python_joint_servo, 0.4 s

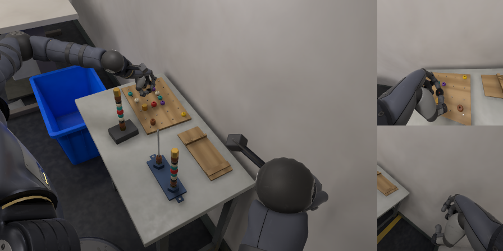R joints 132 82 -106 113 -94 79 -148, 478 -391 385, 0 0 -100, 100 0 0, 21, tips 16 22 106, 17 73 107, 6 44 74, -10 40 66, -22 39 59. L joints 65 59 -74 110 41 -69 88, 580 259 159, 12 -23 -97, -90 -43 -1, 8, tips 17 -30 106, 18 -63 108, 7 -45 65, -10 -42 57, -22 -42 52. Torso joints 727. Base. Camera 143 -465 895, 45 50 -74, 78 -62 6
right.servo_j([2.296, 1.432, -1.852, 1.979, -1.640, 1.379, -2.588])
right.gripper.move(0.021)
right.move_thumb(0.016, 0.022, 0.106)
right.move_index(0.017, 0.073, 0.107)
right.move_middle(0.006, 0.044, 0.074)
right.move_ring(-0.010, 0.040, 0.066)
right.move_little(-0.022, 0.039, 0.059)
left.servo_j([1.136, 1.024, -1.296, 1.927, 0.716, -1.197, 1.527])
left.gripper.move(0.008)
left.move_thumb(0.017, -0.030, 0.106)
left.move_index(0.018, -0.063, 0.108)
left.move_middle(0.007, -0.045, 0.065)
left.move_ring(-0.010, -0.042, 0.057)
left.move_little(-0.022, -0.042, 0.052)
torso.move(0.727)
base.move(0.000, 0.000, 0.000)

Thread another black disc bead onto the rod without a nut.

right.move_thumb(0.016, 0.023, 0.106)
right.move_middle(0.006, 0.044, 0.073)
right.move_ring(-0.010, 0.040, 0.065)
right.move_little(-0.021, 0.039, 0.059)
left.servo_j([1.181, 0.917, -1.296, 2.112, 0.716, -1.376, 1.608])
left.gripper.move(0.004)
left.move_thumb(0.018, -0.032, 0.105)
left.move_index(0.019, -0.059, 0.106)
left.move_ring(-0.011, -0.042, 0.057)
left.move_little(-0.021, -0.041, 0.052)
